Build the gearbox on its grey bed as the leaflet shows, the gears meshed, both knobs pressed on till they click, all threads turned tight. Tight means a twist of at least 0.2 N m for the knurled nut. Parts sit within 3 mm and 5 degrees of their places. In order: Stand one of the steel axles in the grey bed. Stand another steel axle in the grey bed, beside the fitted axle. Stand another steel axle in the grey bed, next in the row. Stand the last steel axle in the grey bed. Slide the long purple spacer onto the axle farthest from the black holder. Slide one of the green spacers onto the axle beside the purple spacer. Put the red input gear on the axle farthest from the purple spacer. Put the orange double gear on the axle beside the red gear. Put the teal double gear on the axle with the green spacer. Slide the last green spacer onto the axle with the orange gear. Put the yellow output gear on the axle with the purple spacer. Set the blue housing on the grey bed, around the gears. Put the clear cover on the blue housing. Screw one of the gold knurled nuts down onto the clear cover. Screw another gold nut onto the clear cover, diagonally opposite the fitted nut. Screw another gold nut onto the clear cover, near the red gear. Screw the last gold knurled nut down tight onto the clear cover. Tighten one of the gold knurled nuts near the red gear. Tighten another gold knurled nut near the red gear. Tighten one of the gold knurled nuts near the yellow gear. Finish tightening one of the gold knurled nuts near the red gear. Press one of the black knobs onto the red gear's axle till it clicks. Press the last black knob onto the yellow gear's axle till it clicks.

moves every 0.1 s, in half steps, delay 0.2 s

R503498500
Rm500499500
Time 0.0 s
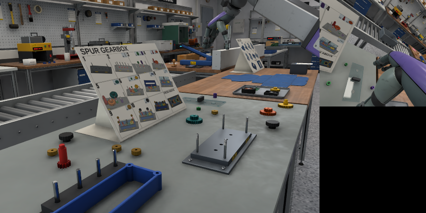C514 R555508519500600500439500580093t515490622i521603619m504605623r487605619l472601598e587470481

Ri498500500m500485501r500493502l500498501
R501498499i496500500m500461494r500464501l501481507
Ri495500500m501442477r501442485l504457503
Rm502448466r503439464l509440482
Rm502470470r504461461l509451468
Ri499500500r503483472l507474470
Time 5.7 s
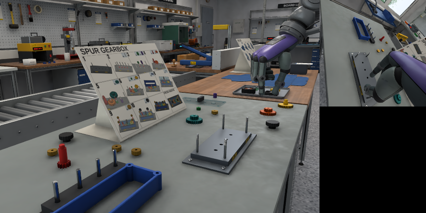C514 R565531410500600501402500483006t515530622i516565622m506536587r491532578l481532571e609493405

R409482472500518500500
R399492468499520501500
R397498469500522503500
R397504469500524503500
R396508468500526503500
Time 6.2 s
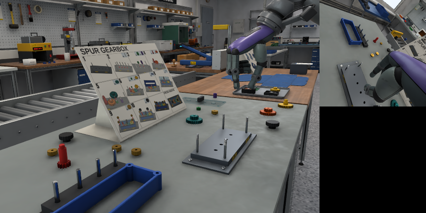C514 R545526404501600500400501496006t515530622i516565622m506536587r491532578l481532571e592488398

R397512469500528503500
R399516468500528503500
R399518468501528501500
R400522469501526501500
R397526469500526503500
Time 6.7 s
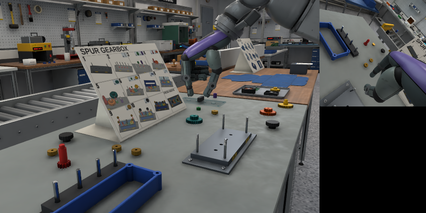C514 R517529396501600500402501520006t515530622i516565622m506536587r491532578l481532571e567489387

R400532469500526503500
R403538469500524503500
R409544472500522503500
R419552476500520503500
R431558479501518501500
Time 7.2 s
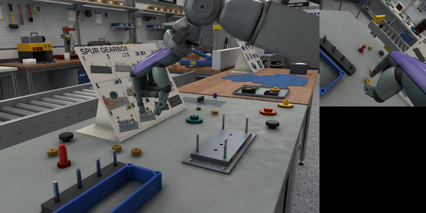C514 R490537387501600500409500542006t515530622i516565622m506536587r491532578l481532571e540494375

R456556486500512500500
R480544495499508501500
R496524499500504503500
hold
R503500500
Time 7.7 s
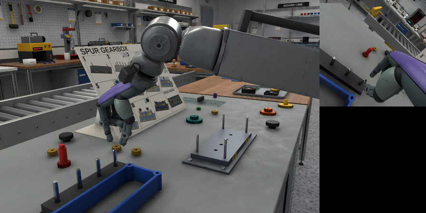C514 R474551383500600500416501554006t515530622i516565622m506536587r491532578l481532571e524506369

hold
R503500500
R503508500
R503518500
R503522500
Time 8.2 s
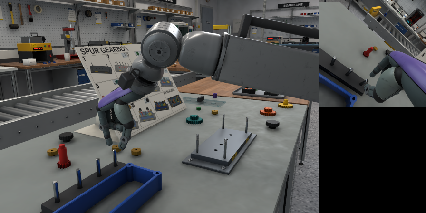C514 R474552383500600500416500554006t515530622i516565622m506536587r491532578l481532571e524507368

R503518500t500502500i500503501
R503510500t500506500i499500500
R501504501i500499500
R501502501t500505500i500496500
Rt500504500
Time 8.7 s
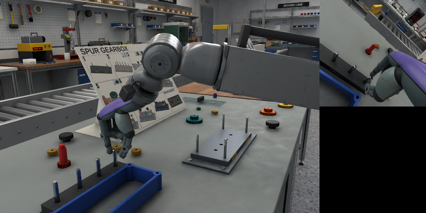C514 R474557382500600500416500554005t515532622i515567623m506536587r491532578l481532571e525511368

Rt499504500
Rt500504500i501496500
Rt500504500i501495499
Rt500505500
Ri500496499
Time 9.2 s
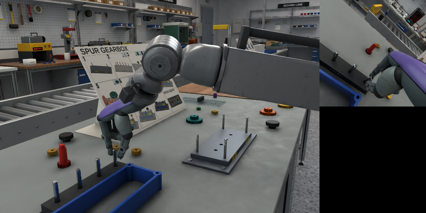C514 R474558383500600500416500554000t515539622i516563622m506536587r491532578l481532571e525512368

Rt500504498i500499500m500499499l501500500
Rt501509496i501494499m500498496r500499496l501500497
Rt501508496i501496499l502499496
R501494499t500508497i501494499m500498496r500499496
R501478499t500509497i500494499m500498496r500499496l502500496
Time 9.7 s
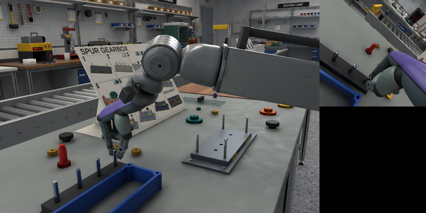C514 R474558383500600500416500554000t515540622i516560622m506537587r491531577l482532570e525512368

R506460503m500498496r500499496l502500496
R522450512t501510496i501494498m500498496r500499496
R540448521m501498496r500499496l501499496
R563456535i501493498m501498496r500499496
R582466547i501492498m501498496r500499496l500500497
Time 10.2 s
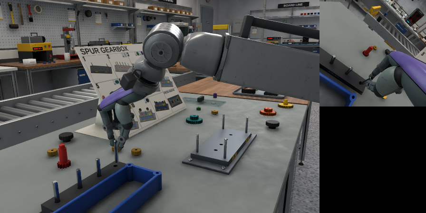C514 R476551383500600500416500554000t515540622i516559622m506535584r492530572l483531563e526506369

R591474552t500510497i501491498m500498496r500499496
R592480554t500511496i502490497m500498496r500500496l500501498
R592486554t501513495i502489497r500500496l501500498
R595488554t501514494m500499496
R595492554m500499496r500500497
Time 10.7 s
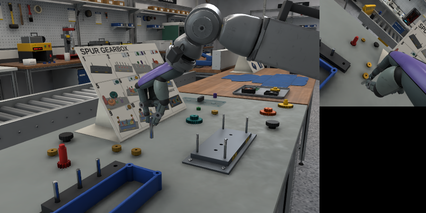C514 R496543395499600500416499554000t516540622i516558622m506535582r492528567l483531559e546500379

R594496552m500499496
R592498554m501499496
R594502555
R592506554t501513495m500499496
R592508551
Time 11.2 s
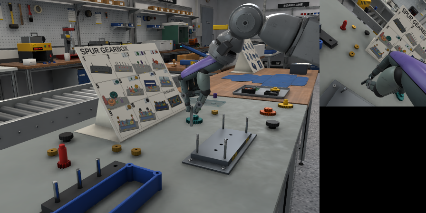C514 R521541410499600500416499554000t516541622i517559622m506534578r492528564l483531557e570500390

R586514548m500499496
R578522546m500499496
R555526532
R535526519i501489497m501499496
R516516509
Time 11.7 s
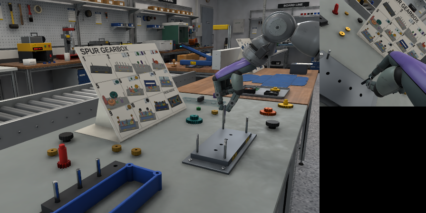C514 R544545423499600500416499554000t515541622i517559622m506533574r492528564l483531557e591504400

hold
hold
hold
R503500500
R503504500499500499500
R503506503497500500500
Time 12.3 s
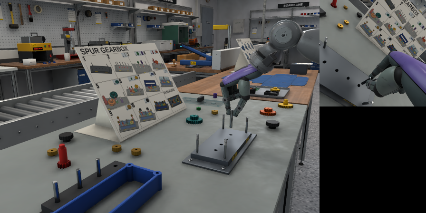C514 R548549426500600500416500554000t515541622i516558621m507533571r492528564l483531557e594507401

R503508503496500502500
R503508503496500502500
R503506503496500502500
R503506503
R504508501
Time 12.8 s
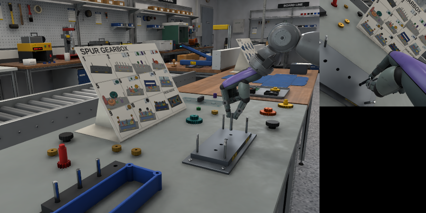C514 R549551426500600497416501554000t515541622i516558621m507533571r492528564l483531557e595509402

R503510500
R503508500
R501504501
R501502501
R503502500
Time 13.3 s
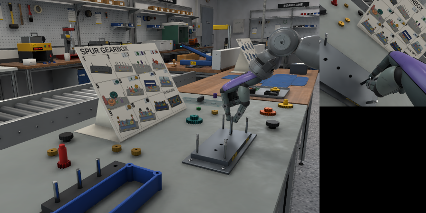C514 R549554426499600496416501554000t515541622i516558621m507533571r492528564l483531557e595511403

R503502500
hold
R503500500
R503504500
R501508501
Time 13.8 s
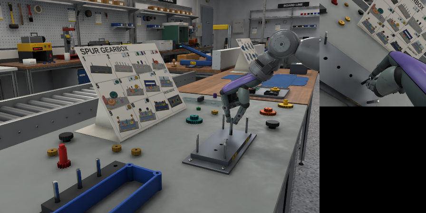C514 R549555426499600496416501554000t515541622i516558621m507533571r492528564l483531557e595512403

R501508501
R503506500
R503504500
hold
hold
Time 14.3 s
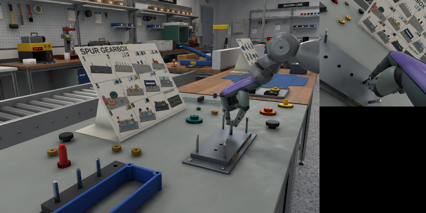C514 R549557426499600496416501554000t515541622i516558621m507533571r492528564l483531557e595513403

hold
R503498500500498500500t501507498i501495499r500500499
R503498500500496500500t499500500i500501500m500500501r500500501
Rt500499500m500500501r499500500
R501498501m500500499r500500499
Rt501500499i500501500m500500499r500500499
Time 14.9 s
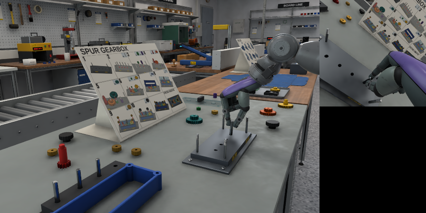C514 R549557426499600496415501553000t515540623i516558622m507533571r493528565l483531557e595513403

Rt500499499
Rt500495500i499505501m500500501r500500501l500500501
Rt500491500i499507501m499501508r499501506l500500506
Ri499505501m499502511l500499507
Ri500502500m500500508l499501509
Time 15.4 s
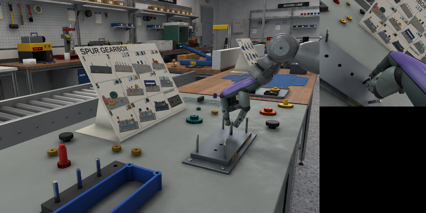C514 R549557426499600496415501553000t515537622i516561622m507533571r493528565l483530557e595513403

R503494500i500499500m500501506r500501503l500501505
R503480500m500501505r500501503l500501504
R499464499m500501503r500501503
R481456488m500502504r499501503l500501502
R462456473r499501503l500501502
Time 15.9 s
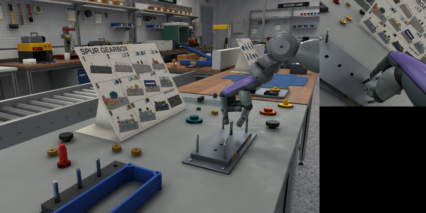C514 R549555426499600496415501553005t515530622i515565623m507534583r492530573l482531566e595512403

R439462459l500501502
R422472449l500501502
R415480442500500500500r500500501l500501502
R415484442
R415488442501500501500
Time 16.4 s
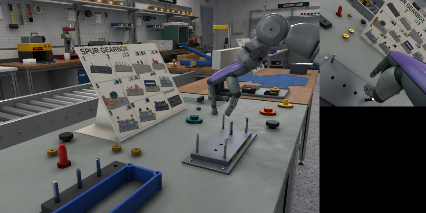C514 R536545418500600497415502553006t515530622i515565623m507536587r491531577l482532569e583504398

R413492440501502501500
R412494439
R412496442501500501500
R415498442501500501500
R415500442
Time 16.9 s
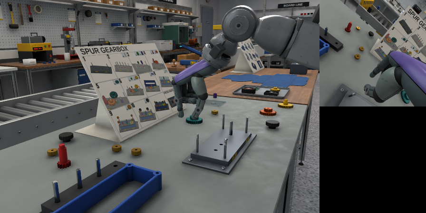C514 R512543402500600498416502554006t515530622i515565623m507536587r491531578l482532570e561500385

R415502442501500501500
R413506440
R415508442
R416514443
R421520447501502501500
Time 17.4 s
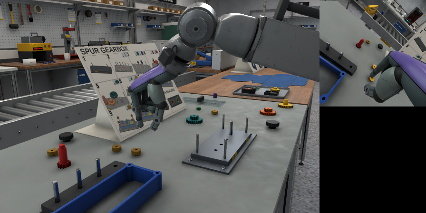C514 R488544386501600499416501554006t515530622i515565623m507536587r491531578l482532570e538500371

R432522453
R454526467
R475526482
R491514492
hold
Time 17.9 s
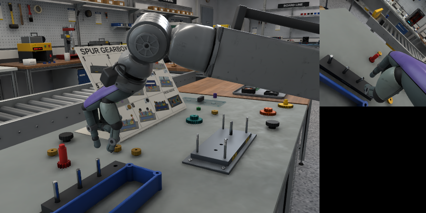C514 R469550373501600500416501555006t515530622i515565623m507536587r491531578l482532570e519505360

R503498500
R501498501
R501500501
R501510501
R503518500
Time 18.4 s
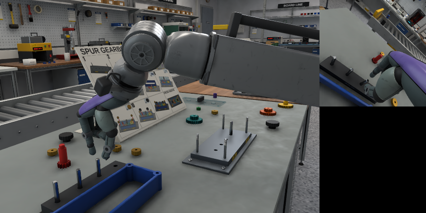C514 R467552372500600500416500555006t515530622i515565623m507536587r491531578l482532570e517507359

R504518501
R504514501t500502500i500498500
R501510501t500505500i501495499
R501506501t500505500
R503502500t500505500
